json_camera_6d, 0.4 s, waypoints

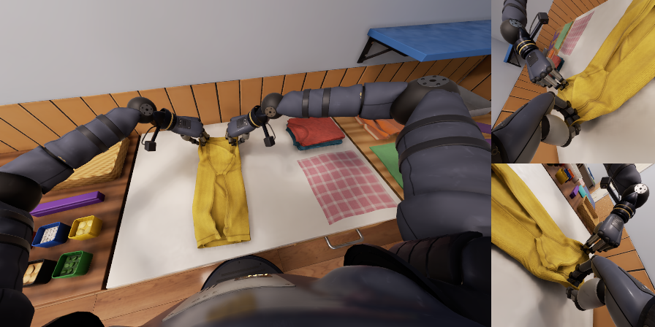R -30 -86 650, -4 32 95, -100 5 -6, 1, tips 16 42 122, 23 58 125, 6 58 125, -10 43 56, -22 42 51. L -183 -83 645, 2 31 95, -100 6 0, 1, tips 17 -42 122, 23 -58 125, 7 -57 125, -10 -43 56, -22 -41 51. Base. Head -11 53. Camera 1330, 0 -60 -80
{"right": {"position": [-0.030, -0.086, 0.650], "rotation": [0.065, 0.947, -0.315, -0.997, 0.048, -0.061], "gripper": 0.001, "thumb": [0.016, 0.042, 0.122], "index": [0.023, 0.058, 0.125], "middle": [0.006, 0.058, 0.125], "ring": [-0.010, 0.043, 0.056], "little": [-0.022, 0.042, 0.051]}, "left": {"position": [-0.183, -0.083, 0.645], "rotation": [0.056, 0.950, -0.308, -0.998, 0.061, 0.004], "gripper": 0.001, "thumb": [0.017, -0.042, 0.122], "index": [0.023, -0.058, 0.125], "middle": [0.007, -0.057, 0.125], "ring": [-0.010, -0.043, 0.056], "little": [-0.022, -0.041, 0.051]}, "base": [0.000, 0.000, 0.000], "head": [-0.199, 0.931]}

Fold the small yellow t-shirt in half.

{"right": {"position": [-0.028, -0.085, 0.621], "rotation": [0.064, 0.990, -0.126, -0.997, 0.058, -0.051], "gripper": 0.000, "thumb": [0.017, 0.056, 0.116], "index": [0.022, 0.048, 0.121], "middle": [0.006, 0.050, 0.121], "ring": [-0.010, 0.043, 0.056], "little": [-0.021, 0.042, 0.051]}, "left": {"position": [-0.181, -0.082, 0.616], "rotation": [0.056, 0.992, -0.115, -0.998, 0.056, 0.003], "gripper": 0.000, "thumb": [0.017, -0.057, 0.116], "index": [0.022, -0.049, 0.122], "middle": [0.006, -0.048, 0.120], "ring": [-0.010, -0.044, 0.055], "little": [-0.021, -0.041, 0.051]}, "base": [0.000, 0.000, 0.000], "head": [-0.199, 0.930]}
